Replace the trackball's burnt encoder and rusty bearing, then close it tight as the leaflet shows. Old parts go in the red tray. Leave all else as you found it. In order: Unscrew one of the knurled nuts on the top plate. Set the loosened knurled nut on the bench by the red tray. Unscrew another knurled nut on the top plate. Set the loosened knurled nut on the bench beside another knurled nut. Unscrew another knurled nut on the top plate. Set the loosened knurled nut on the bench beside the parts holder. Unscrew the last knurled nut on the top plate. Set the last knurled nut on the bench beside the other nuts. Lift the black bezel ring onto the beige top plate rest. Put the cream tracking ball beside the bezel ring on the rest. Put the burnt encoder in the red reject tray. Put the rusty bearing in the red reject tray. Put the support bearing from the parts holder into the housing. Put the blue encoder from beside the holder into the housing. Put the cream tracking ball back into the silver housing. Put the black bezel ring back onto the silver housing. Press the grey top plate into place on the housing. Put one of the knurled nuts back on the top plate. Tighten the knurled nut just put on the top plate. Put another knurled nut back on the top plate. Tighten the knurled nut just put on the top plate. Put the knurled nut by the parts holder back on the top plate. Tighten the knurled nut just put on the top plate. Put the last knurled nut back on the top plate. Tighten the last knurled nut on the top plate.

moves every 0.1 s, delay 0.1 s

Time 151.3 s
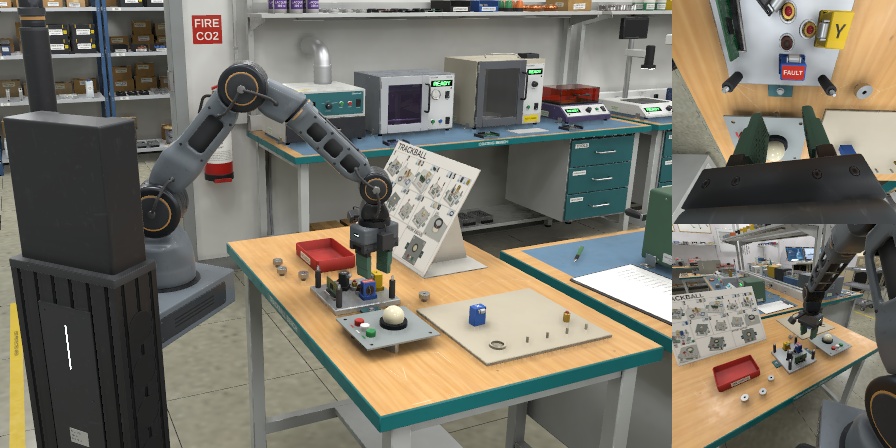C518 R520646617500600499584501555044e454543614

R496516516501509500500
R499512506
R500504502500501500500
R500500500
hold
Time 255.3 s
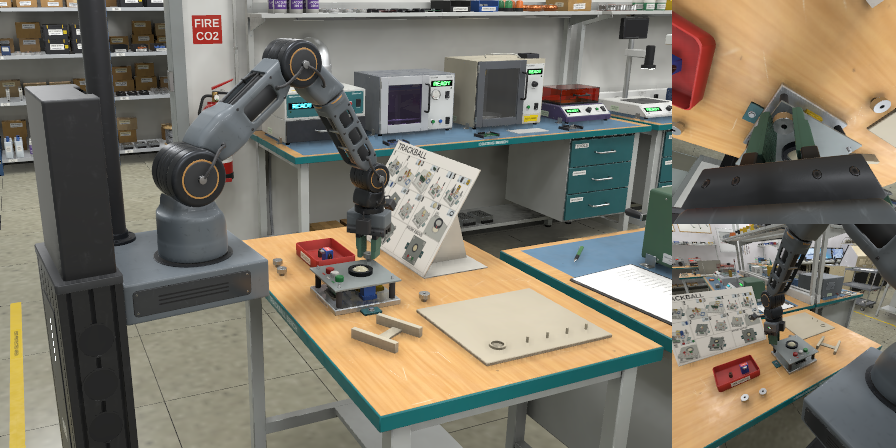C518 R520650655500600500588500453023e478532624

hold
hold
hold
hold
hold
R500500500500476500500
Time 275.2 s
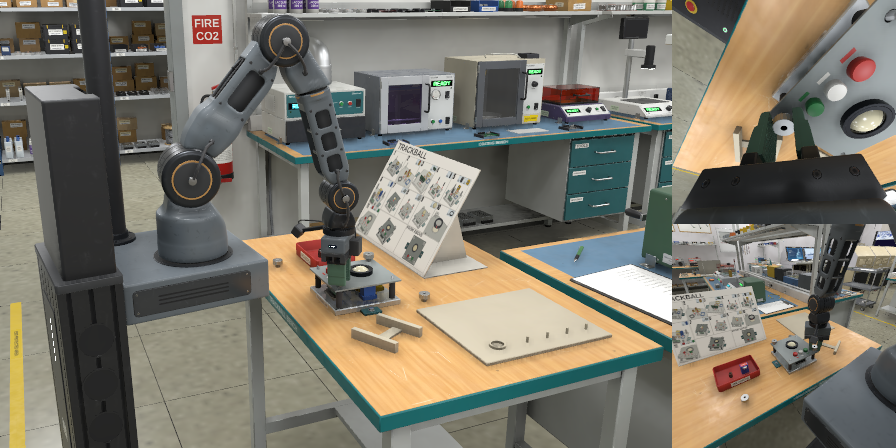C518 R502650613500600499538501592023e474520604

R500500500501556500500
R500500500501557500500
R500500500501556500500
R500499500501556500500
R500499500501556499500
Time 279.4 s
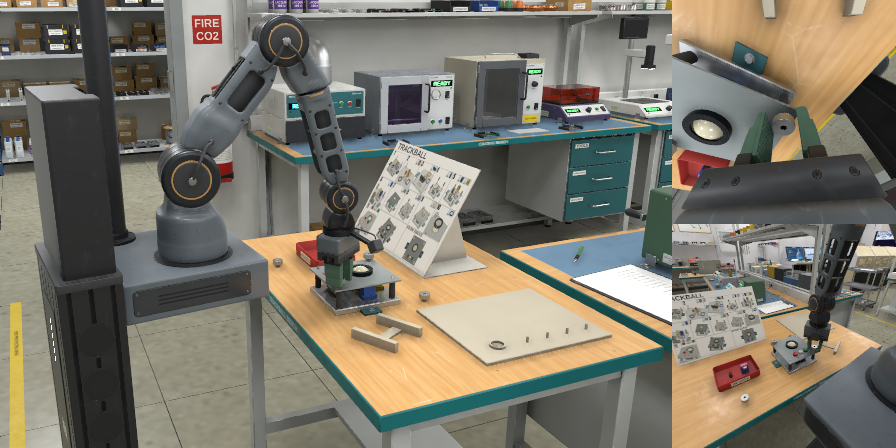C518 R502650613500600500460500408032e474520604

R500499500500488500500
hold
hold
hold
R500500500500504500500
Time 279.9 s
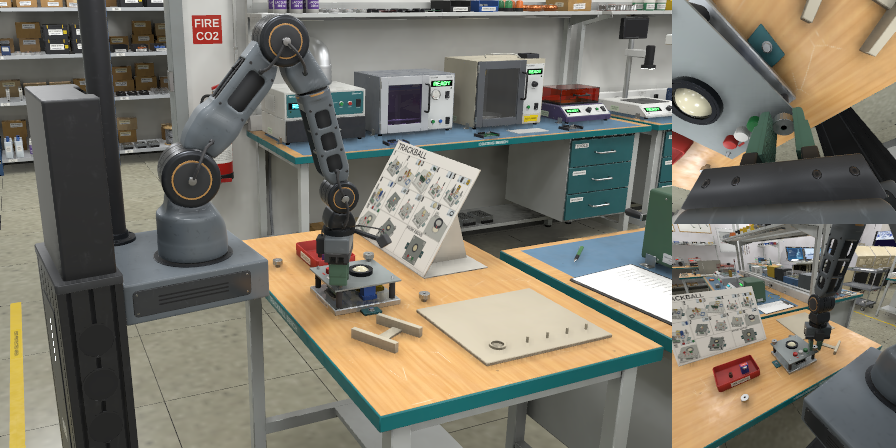C518 R502650613500600500488500401023e474520604

R500500500500524500500
R500500500500545500500
R500500500501554500500
R500500500501555500500
R500500500501556500500
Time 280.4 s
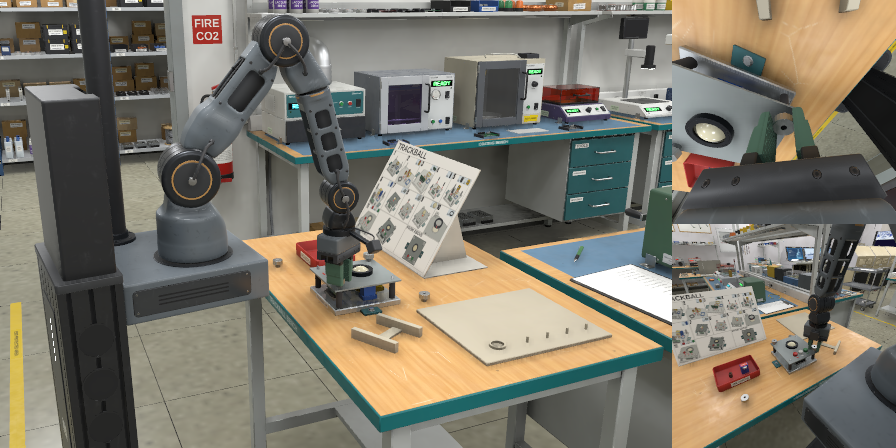C518 R502650613500600500437500422023e474520604

R500500500501557500500
R500500500501557500500
R500500500500556500500
R500500500500556500500
R500500500501556500500
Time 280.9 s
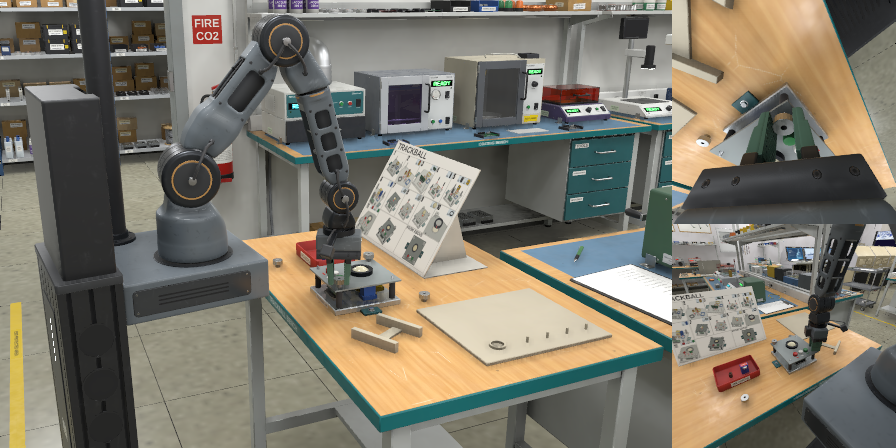C518 R502650613500600500401500516023e474520604

R500500500501556500500
R500500500500557500500
R500499500500557500500
R500499500501556500500
R500499500501555500500
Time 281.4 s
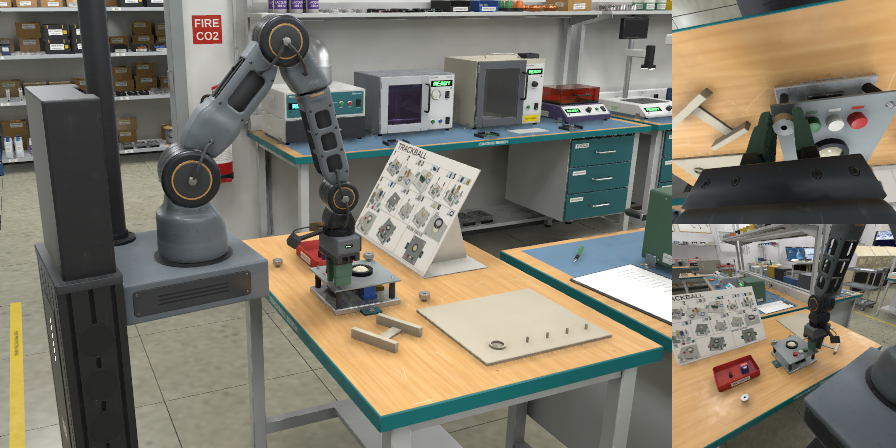C518 R502650613500600500466500594023e474520604

R500499500501557500500
R500499500501557500500
R500499500501556500500
R500499500501557500500
R500499500501557500500
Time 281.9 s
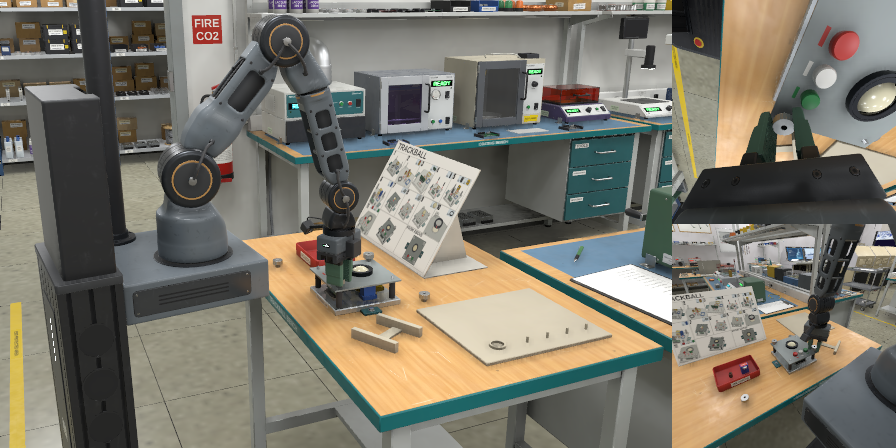C518 R502650613500600499565501576023e474520604

R500499500501557500500
R500499500501556500500
R500499500500556500500
R500499500500556500500
R500499500500556500500
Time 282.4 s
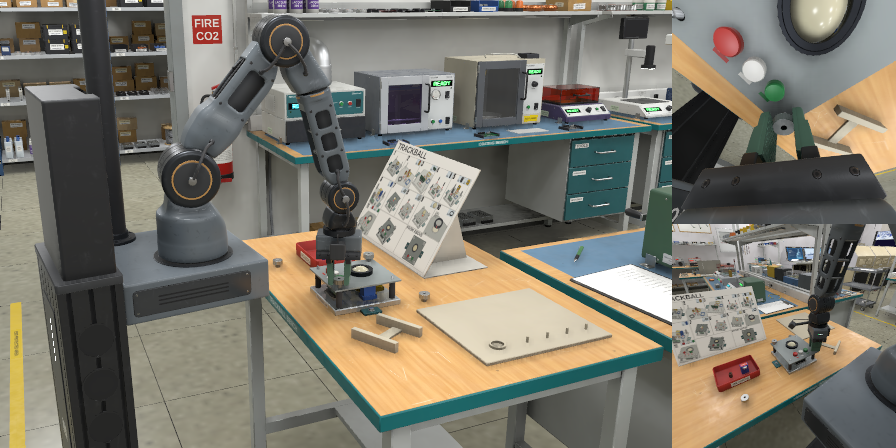C518 R502650613500600500598500481023e474520604

R500499500500552500510
R500499500500533500509
hold
hold
R500500500500500500500
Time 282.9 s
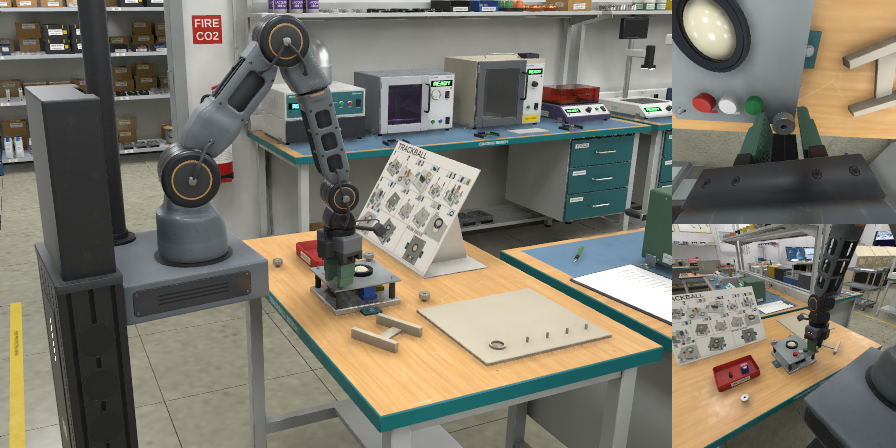C518 R502650613499600500562500421033e474520604

hold
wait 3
R500500500500476500500
R500500500500453500500
R500500500500444500500
R500500499500444500500
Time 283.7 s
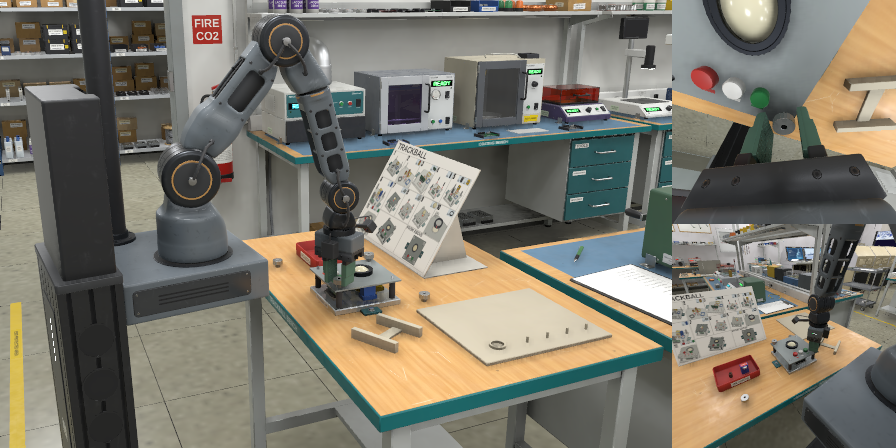C518 R502650613500600500590500456032e474520604

R500500499500444500500
R500500500500444500500
R500500500500444500500
R500500500500444500500
R500500500500444500500
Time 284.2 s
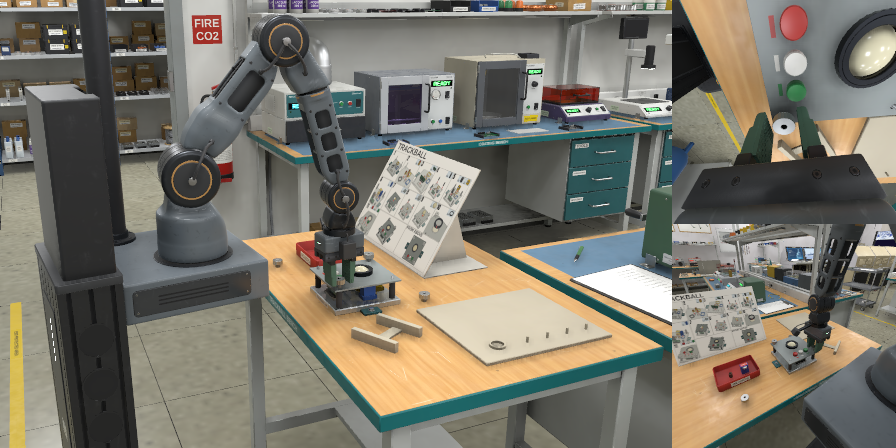C518 R502650613500600500583500556032e474520604

R500500500500443500500
R500500500500443499500
R500500500500444499500
R500499500499444500500
R500500500499444500500
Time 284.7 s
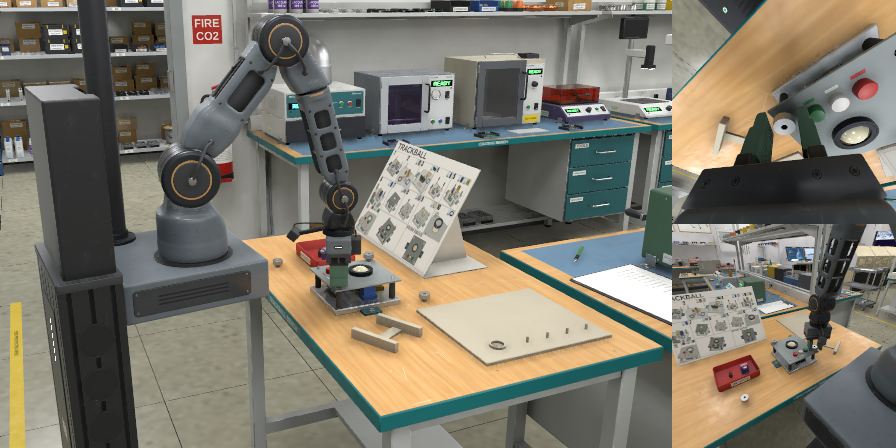C518 R502650613500600500492500600032e474520604

R500500500500444500500
R500500500500443500500
R500500500499443500500
R500500500499443500500
R500500500500444500500
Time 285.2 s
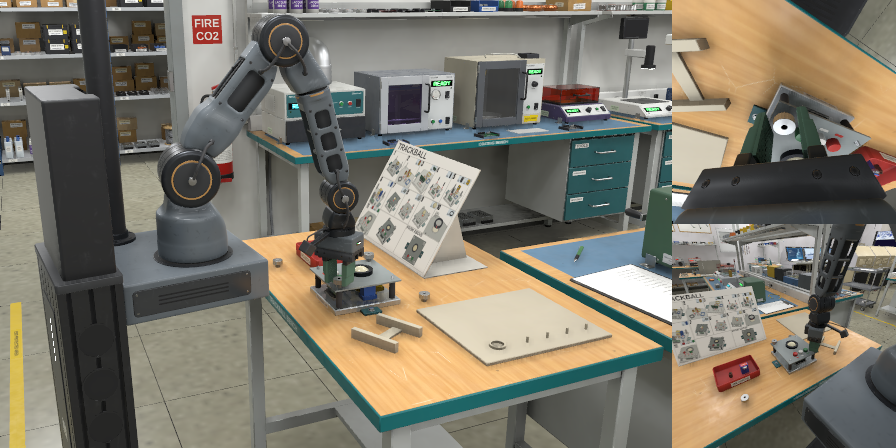C518 R502650613500600500409500542032e474520604

R500500500500444500500
R500500500500444500500
R500500500500444500500
R500500500500443499500
R500500500500443499500
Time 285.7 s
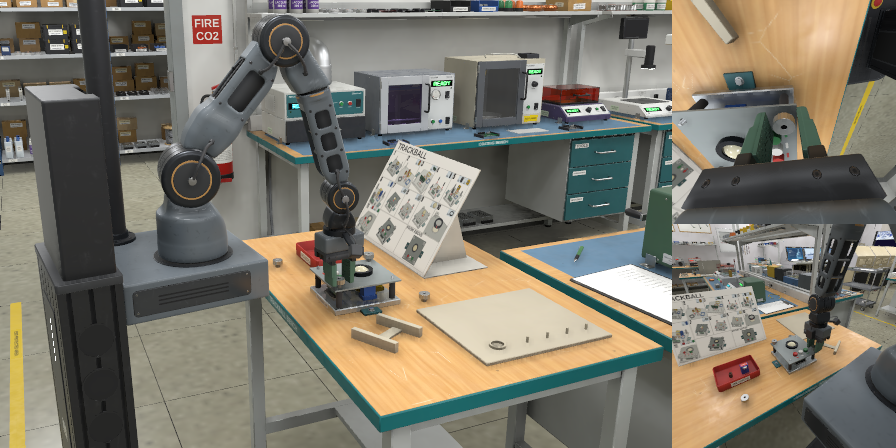C518 R502650613500600500419500441032e474520604

R500500500499444500500
R500500500499448500483
R500500500500468500500
R500500500500489500500
hold
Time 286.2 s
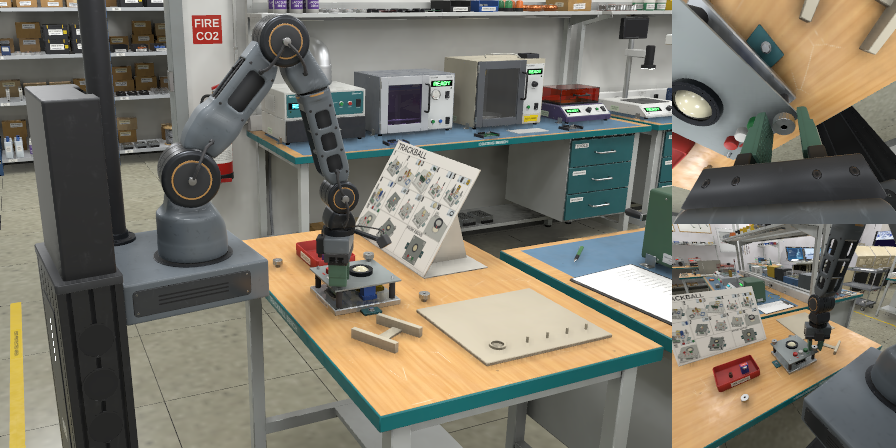C518 R502650613500600500487500401032e474520604

R500500500500500500500
hold
R500500500500504500500
R500500500501524500500
R500500500501544500500
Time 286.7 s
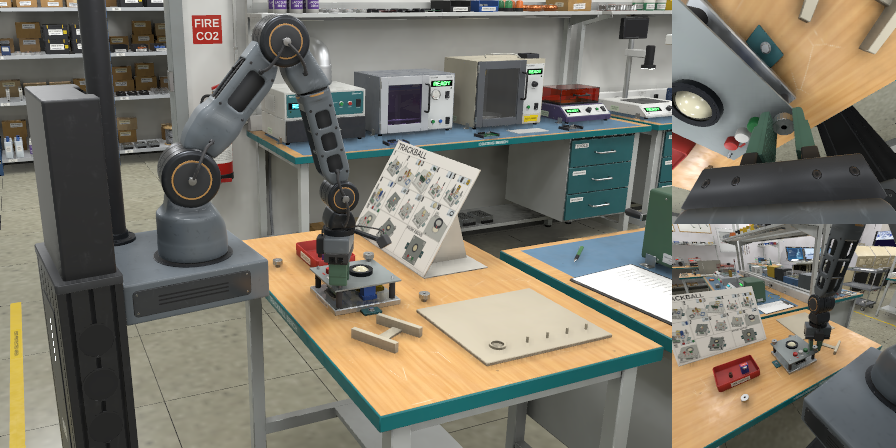C518 R502650613500600500481500402023e474520604

R500499500501554500500
R500499500501557500500
R500499500501556500500
R500499500500556500500
R500499500500557500500
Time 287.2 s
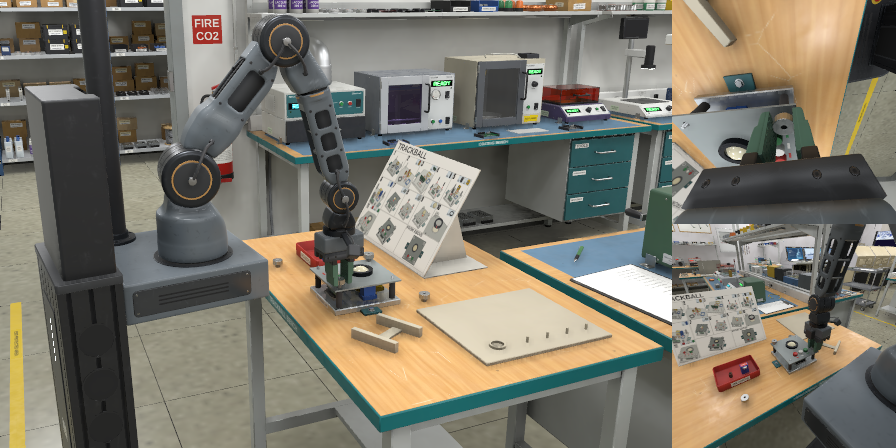C518 R502650613500600500407500463023e474520604

R500499500501557500500
R500499500501557500500
R500499500500556500500
R500499500500556500500
R500499500500556500500
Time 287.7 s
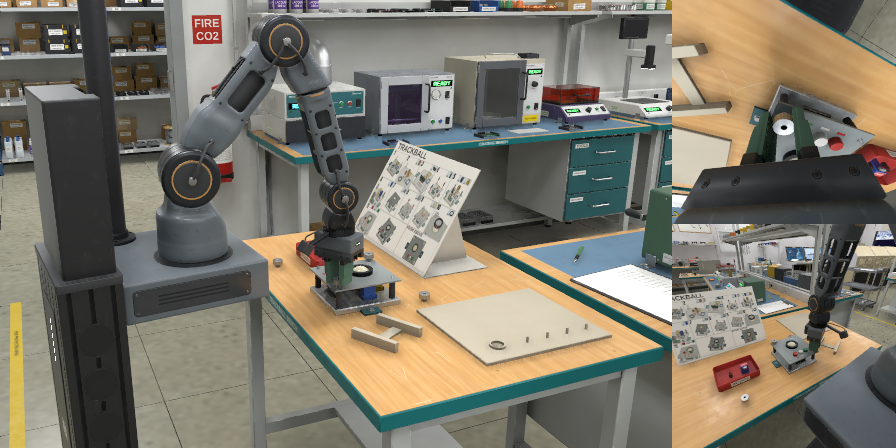C518 R502650613500600500423500564023e474520604

R500499500501556500500
R500499500501556500500
R500499500501556500500
R500499500501557500500
R500499500501557500500
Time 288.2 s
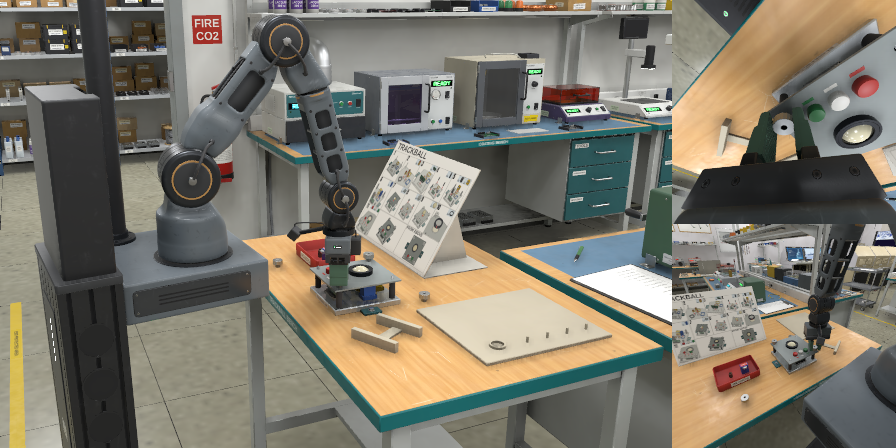C518 R502650613500600500517500599023e474520604

R500499500501557500500
R500499499501557500500
R500499499501556500500
R500499499501556500500
R500499499500556500500
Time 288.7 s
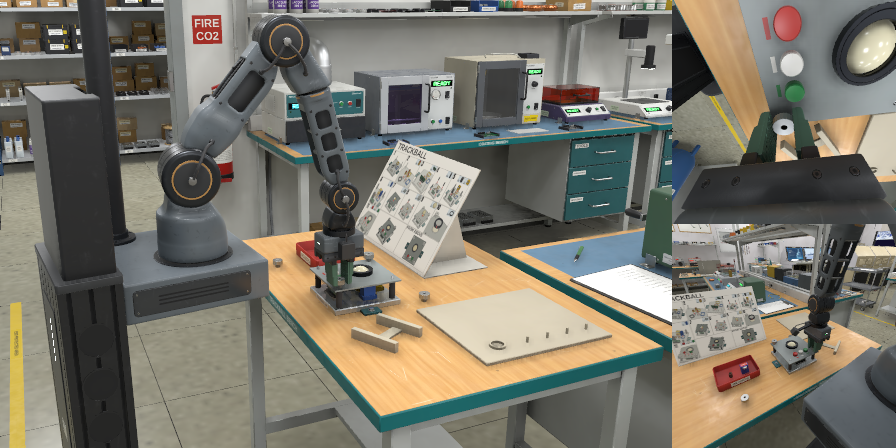C518 R502650613500600500594500533023e474520604

R500499499500556500500
R500499499500557500500
R500499500500557500500
R500499500500552500510
R500499499500533500509
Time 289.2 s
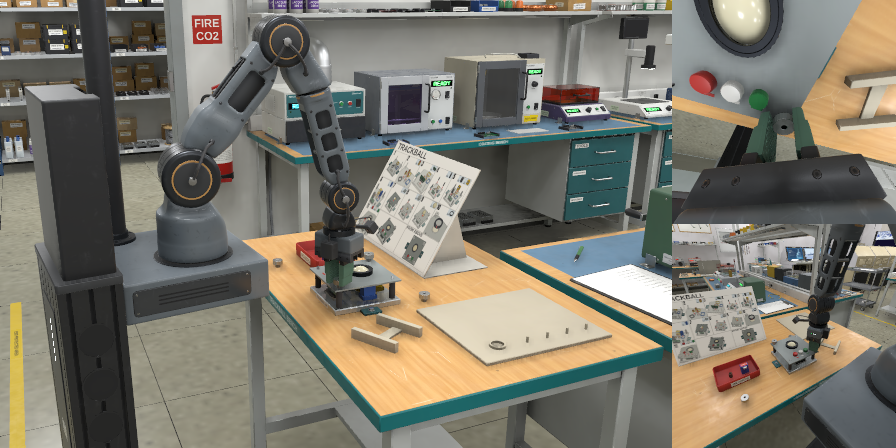C518 R502650613500600500576500435023e474520604

hold
hold
hold
hold
hold
hold
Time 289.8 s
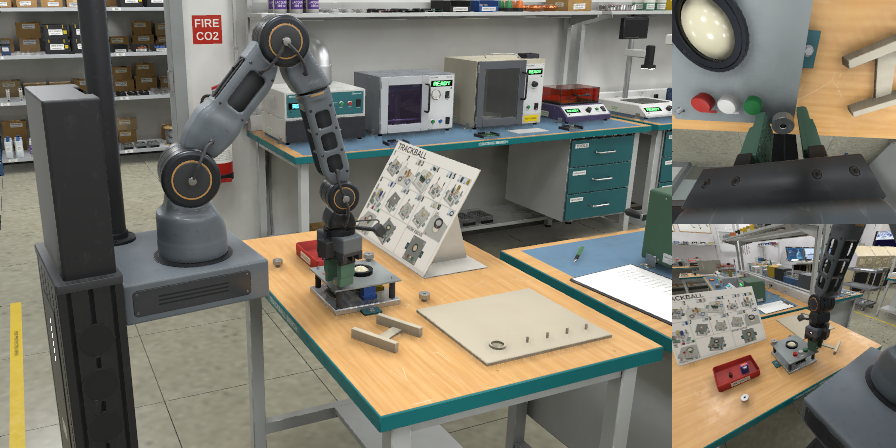C518 R502650613500600500562500421032e474520604

R500500500500476500500
R500500501500452500500
R500500500500443500500
R500500500500442500500
R500499500500442500500
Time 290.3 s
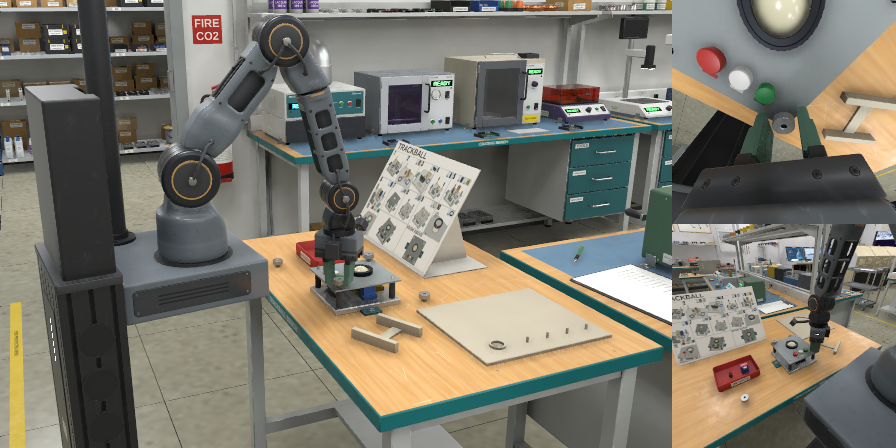C518 R502650613500600500597500477032e474520604

R500499500500442500500
R500500500500442500500
R500500500500442500500
R500500500500442500500
R500500500499442500500
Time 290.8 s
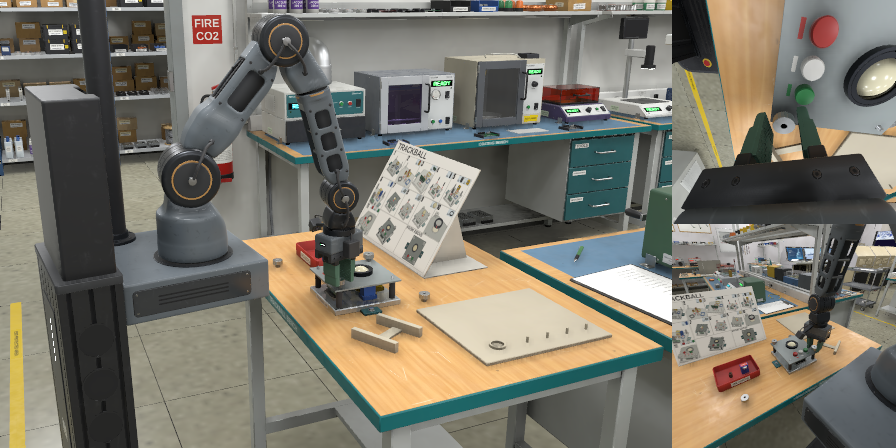C518 R502649613500600500565500576032e474520604

R500500500499441500500
R500500500500442500500
R500500500500443500500
R500500500500442500500
R500500500500442500500
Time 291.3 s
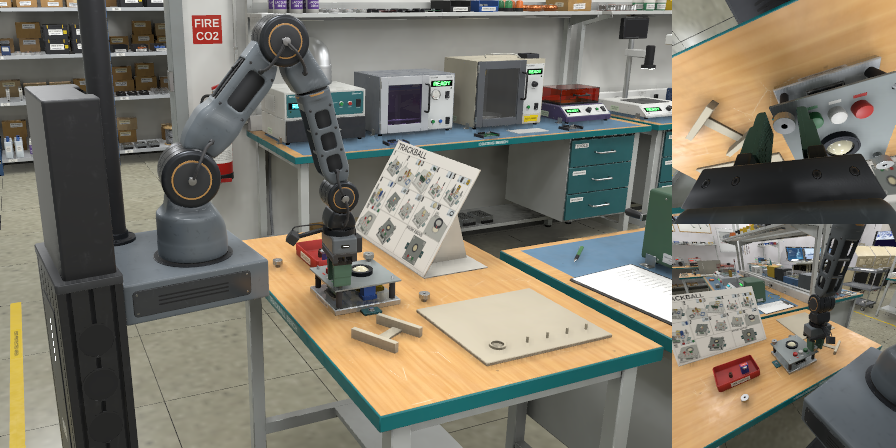C518 R502650613500600500463500593032e474520604

R500500500500442500500
R500500500500442500500
R500500500500446499483
R500500500500466499500
R500500500499488500500
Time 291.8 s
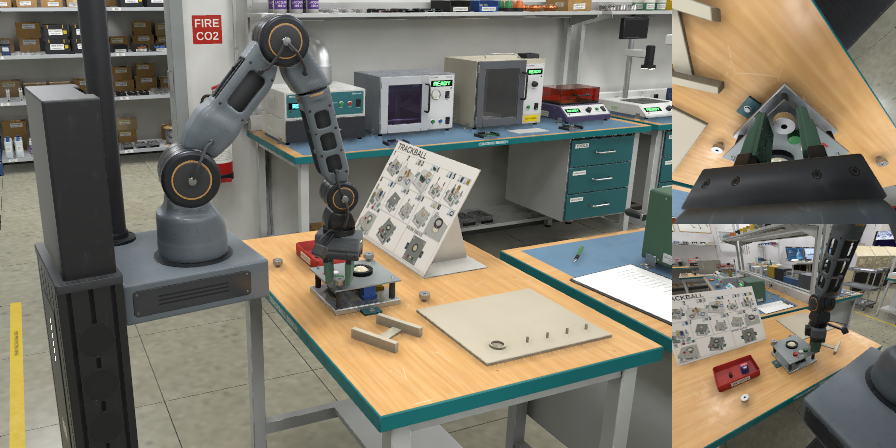C518 R502650613500600501401500516032e474520604

hold
hold
hold
R500500500500504500500
R500500500501524500500
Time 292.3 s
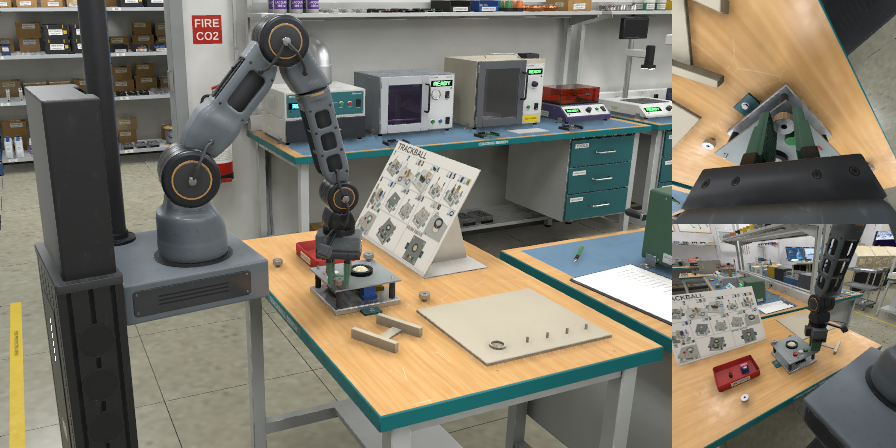C518 R502650613500600500401500513023e474520604

R500500500501546500500
R500500500500556500500
R500500500500558500500
R500500500501557500500
R500500500501558500500
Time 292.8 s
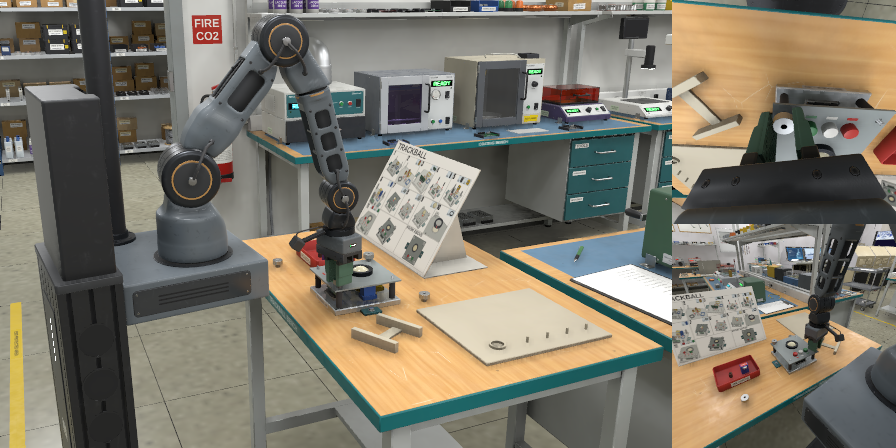C518 R502650613500600500447500585023e474520604

R500500500501558500500
R500500500501558500500
R500500500501558500500
R500500500501558500500
R500499500501558500500
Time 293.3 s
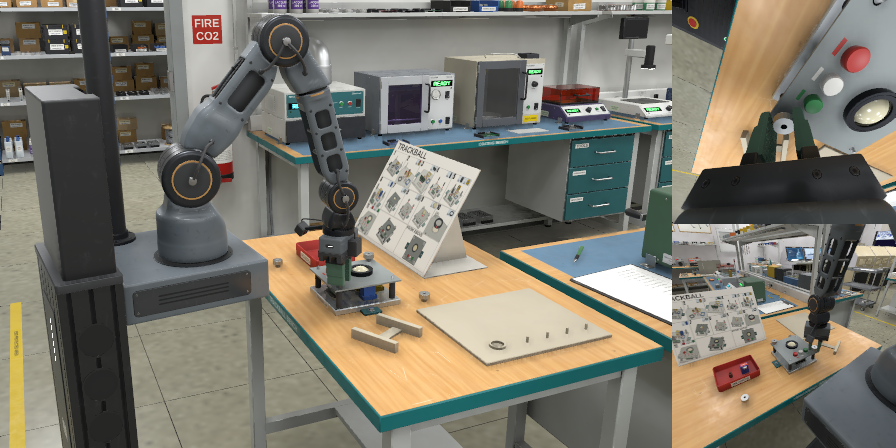C518 R502650613500600499550500587023e474520604

R500499500501559500500
R500499500501559500500
R500499499501558500500
R500499499501558500500
R500499499500554500500
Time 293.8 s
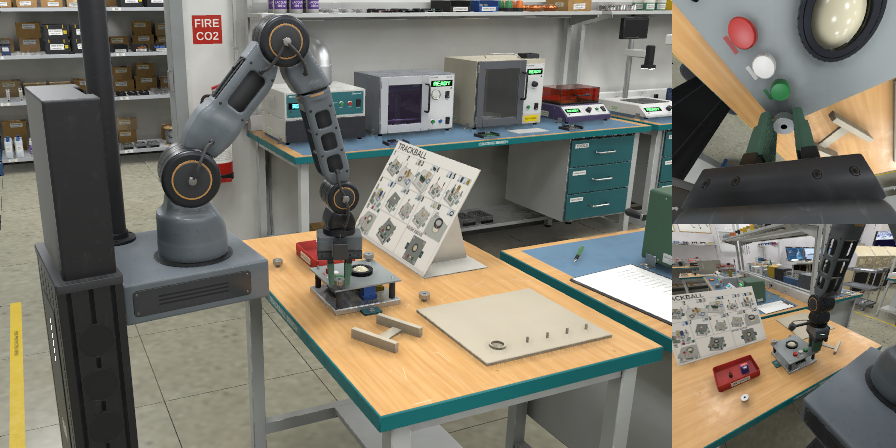C518 R502650613500600500600500496023e474520604

R500499499500534500500
R500499499500513500500
hold
hold
R500499500500500500513
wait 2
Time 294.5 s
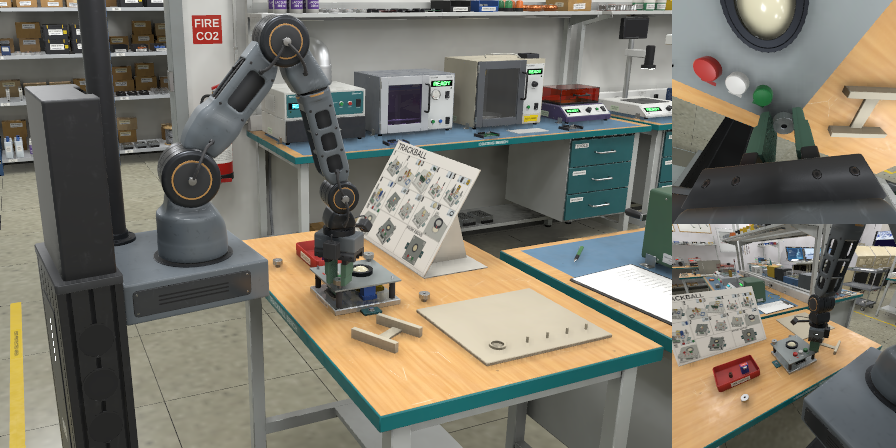C518 R502650613500600500590500457023e474520604

hold
hold
hold
R500498500
R501489500500499500500
